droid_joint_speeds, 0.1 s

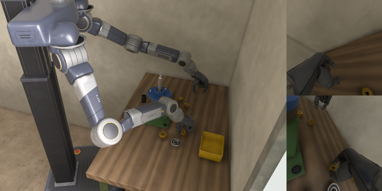R joints 53 48 -90 80 35 -47 20, 559 -196 28, 1 0 -100, 97 26 1, 10, tips 16 28 124, 15 62 126, 7 45 62, -10 42 56, -22 42 51. L joints 2 63 -60 33 31 -50 36, 719 73 78, 0 0 -100, -100 0 0, 21, tips 15 -21 124, 15 -73 126, 6 -43 74, -10 -40 66, -21 -39 59. Torso joints 581. Base. Camera 248 -970 821, 11 81 -58, 99 -12 2

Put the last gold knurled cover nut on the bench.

[0.00, -0.02, -0.01, -0.03, -0.01, 0.03, -0.01, 1.00, -0.008, -0.033, 0.018, -0.004, 0.043, 0.013, 0.000, 0.000, 0.000, 0.000, 0.000, 0.000, 0.000, 0.000, 0.000, 0.00, 0.00, 0.00, 0.00, 0.00, 0.00, 0.00, 0.78, 0.000, 0.000, 0.000, 0.000, 0.000, 0.000, 0.000, 0.000, 0.000, 0.000, 0.000, 0.000, 0.000, 0.000, 0.000, 0.000, 0.000, 0.000, 0.00]
